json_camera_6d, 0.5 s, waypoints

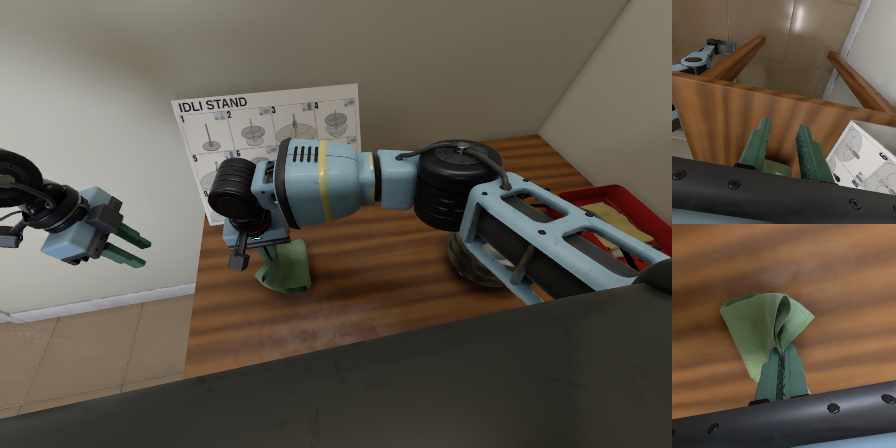R -140 68 567, 4 58 81, -99 15 -6, 4. L -365 53 487, 25 54 80, -16 -80 58, 30. Base. Camera 566, 0 -60 -80
{"right": {"position": [-0.140, 0.068, 0.567], "rotation": [0.155, 0.800, -0.580, -0.987, 0.150, -0.057], "gripper": 0.004}, "left": {"position": [-0.365, 0.053, 0.487], "rotation": [-0.955, 0.273, 0.116, -0.157, -0.796, 0.584], "gripper": 0.030}, "base": [0.000, 0.000, 0.000]}

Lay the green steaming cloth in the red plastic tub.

{"right": {"position": [-0.026, -0.032, 0.463], "rotation": [0.102, 0.828, -0.552, -0.995, 0.079, -0.066], "gripper": 0.006}, "left": {"position": [-0.365, 0.053, 0.487], "rotation": [-0.955, 0.273, 0.116, -0.157, -0.796, 0.584], "gripper": 0.030}, "base": [0.000, 0.000, 0.000]}
